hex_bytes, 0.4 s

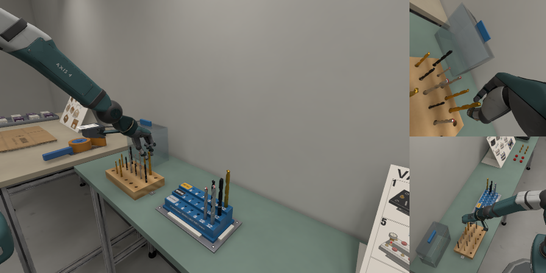R -217 332 722, 27 96 -2, 34 -8 94, 8, tips 15 31 125, 15 63 126, 6 44 74. Base. Camera 460, 1 33 94, 100 -2 0

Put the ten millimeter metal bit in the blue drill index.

800800800800800800FFF80083980180A7A17F8800800800800800800
